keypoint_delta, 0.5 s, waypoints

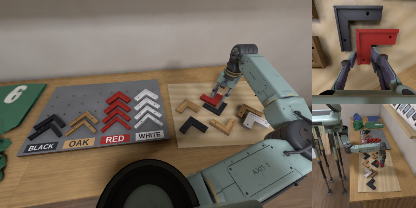R 347 493 472, 0 100 0, -74 0 67, 42. Base. Head -8 50. Camera 526, 0 77 64, 100 0 0

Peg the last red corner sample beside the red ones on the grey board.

R500503500490500509510500491 B500500500 E500500
